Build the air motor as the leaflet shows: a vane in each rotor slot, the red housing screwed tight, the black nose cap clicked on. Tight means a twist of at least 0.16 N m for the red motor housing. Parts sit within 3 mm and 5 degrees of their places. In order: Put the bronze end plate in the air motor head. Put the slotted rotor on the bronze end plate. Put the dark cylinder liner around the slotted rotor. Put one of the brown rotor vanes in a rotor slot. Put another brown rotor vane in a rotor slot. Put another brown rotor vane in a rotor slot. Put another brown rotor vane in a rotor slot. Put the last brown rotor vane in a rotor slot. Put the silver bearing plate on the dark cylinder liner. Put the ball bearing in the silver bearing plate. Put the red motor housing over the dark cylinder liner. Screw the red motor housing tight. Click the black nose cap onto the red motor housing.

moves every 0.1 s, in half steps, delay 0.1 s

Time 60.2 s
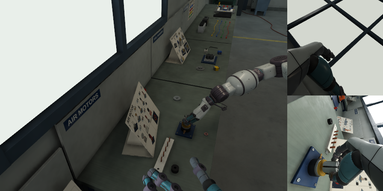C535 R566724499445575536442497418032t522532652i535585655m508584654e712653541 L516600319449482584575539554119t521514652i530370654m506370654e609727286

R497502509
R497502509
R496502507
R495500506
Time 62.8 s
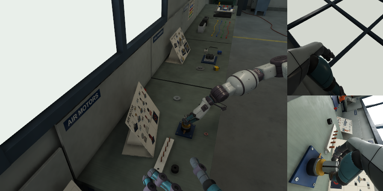C535 R566724500443573536443497418032t523533652i535586655m509585654e712653541 L516600319449482584575539554119t521514652i530370654m506370654e609727286

R501508510
R501500502500500500500
hold
hold
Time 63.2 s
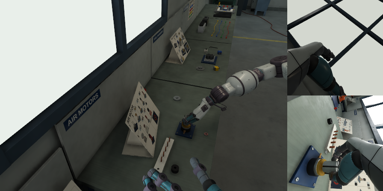C535 R566724499442573536444497417032t523532652i534585655m509584654e713653541 L516600319449482584575539554119t521514652i530370654m506370654e609727286

hold
hold
R501500504
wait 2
R499500502
R500502500
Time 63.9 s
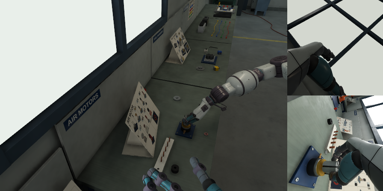C535 R566724499442573536444497417032t523532652i534585655m509584654e712654541 L516600319449482584575539554119t521513652i530370654m506370654e609727286

hold
R502500501
R503500503
R503500503
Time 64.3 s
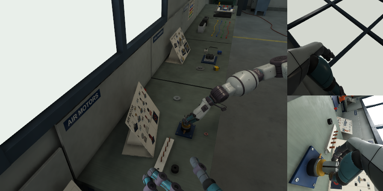C535 R566724499443573536444497417032t523532653i534585655m509584654e713654541 L516600319449482584575539554119t521513652i530370654m506370654e609727286

R504500505
R502500506
R500502506
R498500507
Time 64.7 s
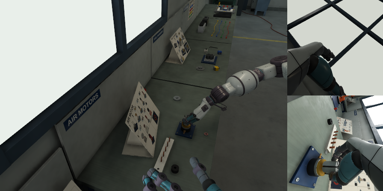C535 R566724499442573536444497417032t523532653i534585655m509584654e713653541 L516600319449482584575539554119t521514652i530370654m506370654e609727286

R498500507t501523494
R497502505
R497502503
R499500502
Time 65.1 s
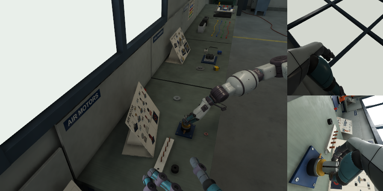C535 R566724499442573536444497417032t522532653i534585655m509584654e712654541 L516600319449482584575539554119t521514652i530370654m506370654e609727286

hold
R501500504
hold
hold
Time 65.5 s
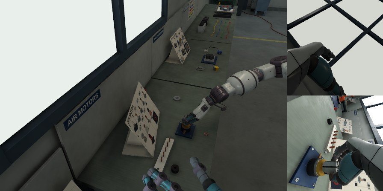C535 R566724499443573536444497417032t522532653i534585655m509584654e712654541 L516600319449482584575539554119t521514652i530370654m506370654e609727286

R501496504
R501490504
hold
hold
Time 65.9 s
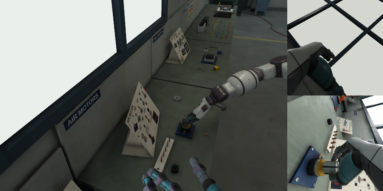C535 R566723499443574536444497417032t522532653i534585655m509584654e713653541 L516600319449482584575539554119t521513652i530370654m506370654e609727286

hold
R501494504498502501500
R504494507498504499500
R504494507498506499500
R502496506
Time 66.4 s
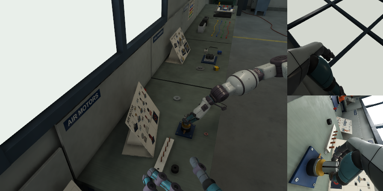C535 R566723499444574536443497418032t522532653i534585655m510585655e713653541 L516600319449482584575539554119t521514652i530370654m506370654e609727286

R502500506t503522494m499486495
R500502508
R500504508
R500504506
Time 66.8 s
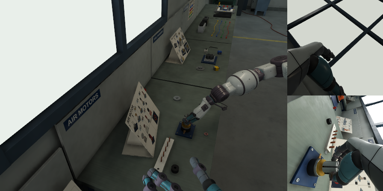C535 R566723499444575536442496419032t522532653i534585655m510585655e713653541 L516600319449482584575539554119t521514652i530370654m506370654e609727286

R500506506
hold
R500506508
R501500502500500500500
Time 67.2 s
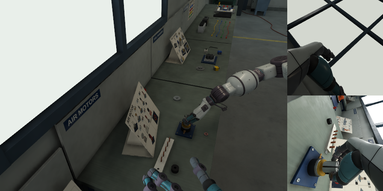C535 R566724499444574536442496419032t522532653i534585655m509585654e713654540 L516600319449482584575539554119t521513652i530370654m506370654e609727286

hold
hold
hold
hold
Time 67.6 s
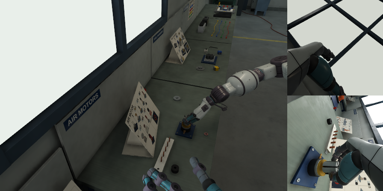C535 R567724499444574536442496418032t522532653i534585655m509584654e713654541 L516600319449482584575539554119t521514652i530370654m506370654e609727286

hold
R499498502
R498500501
hold
R500498500
hold
R500500500
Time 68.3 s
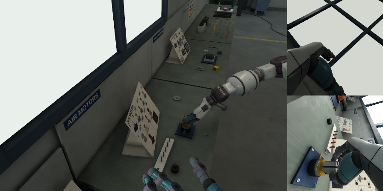C535 R567724499444574536442496418032t522532653i534585655m509584654e713654540 L516600319449482584575539554119t521514652i530370654m506370654e609727286

R502500501
hold
R501500504
R499500504
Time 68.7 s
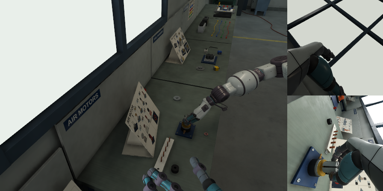C535 R567724499444574536442496418032t522532653i534585655m509584654e713653540 L516600319449482584575539554119t521514652i530370654m506370654e609727286

R499500504
R497500505
hold
R495500504
hold
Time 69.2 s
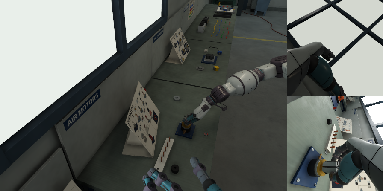C535 R567724499444574536442496418032t522532653i534585655m509584654e713654540 L516600319449482584575539554119t521513652i530370654m506370654e609727286

R496500501
hold
R501500502t504523494
hold
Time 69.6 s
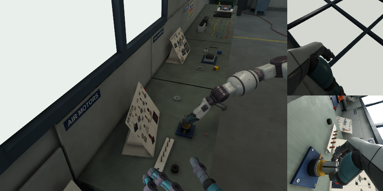C535 R566724499444574536442496418032t522532653i534585655m509584654e713654540 L516600319449482584575539554119t521514652i530370654m506370654e609727286

hold
hold
R499494502
R501490502
R499490502
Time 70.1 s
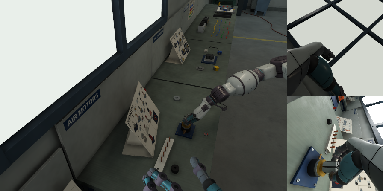C535 R567723499444575536442496418032t524531653i534585655m509583654e713653541 L516600319449482584575539554119t521513652i530370654m506370654e609727286

R499492502
hold
Rt501523493m499489495
R499496504
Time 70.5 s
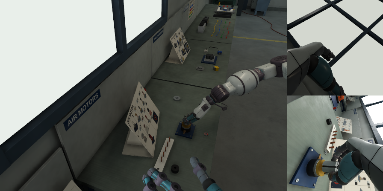C535 R567723499444575536442496418032t524531653i534585655m510583654e713653541 L516599319449482584575539554119t521514652i530370654m506370654e609727286

R496496507503498497500
R492496509505496494500
R492498509
R496500507501500498500
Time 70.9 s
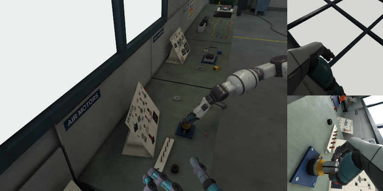C535 R566722499445575536444499417032t523532653i534585655m509584653e711653541 L516599319449482584575539554119t521514652i530370654m506370654e609727286

R500506506
R500506506
R500508506
R500508508
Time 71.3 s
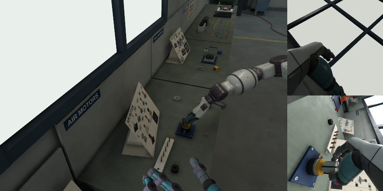C535 R566723499445575536445499417032t523532653i534585655m509584653e711653541 L516600319449482584575539554119t521514652i530370654m506370654e609727286

R500508508
R500506506
R500506506
R502506506
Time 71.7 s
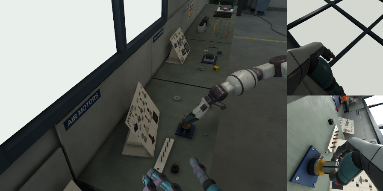C535 R565724500445575536444500417032t522532653i534585655m509584653e711653541 L516600319449482584575539554119t521514652i530370654m506370654e609727286

R501498502500500500500
R501498502
hold
hold
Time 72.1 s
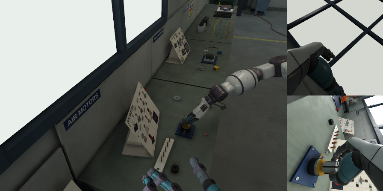C535 R566724499445575536445499417032t522532653i534585655m509584653e711653541 L516600319449482584575539554119t521513652i530370654m506370654e609727286

hold
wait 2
R499500502
R498502501
R500502500
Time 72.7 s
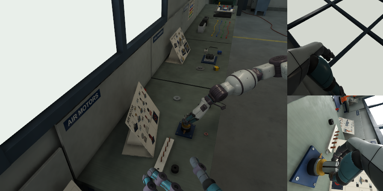C535 R565724499445575536445500417032t522532653i534585655m509584653e711653541 L516600319449482584575539554119t521513652i530370654m506370654e609727286

R502500499
hold
R502502501
Rt502523494i497484495m499489497
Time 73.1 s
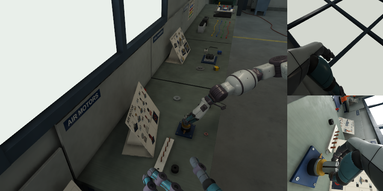C535 R566724499445575536445500417032t522532653i534585655m509584653e711653541 L516600319449482584575539554119t521513652i530370654m506370654e609727286

R503500503
R502500506
R500500506
hold
